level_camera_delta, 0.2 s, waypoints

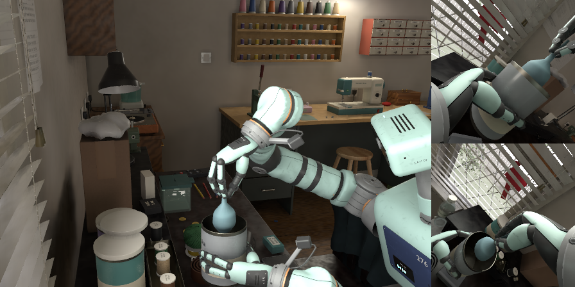R 26 315 699, -12 99 -9, -92 -15 -37, 0, tips 14 33 104, 18 42 105, 3 45 105. L 26 440 690, -45 0 89, 89 1 45, 81, tips 13 12 103, 17 -88 104, 3 -86 106. Camera 539, 1 29 96, 100 -2 0

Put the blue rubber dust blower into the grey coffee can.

R499541498501500501500t500505498i500496498m500498499 L500500500500500500491t500473503i499525504m501519500
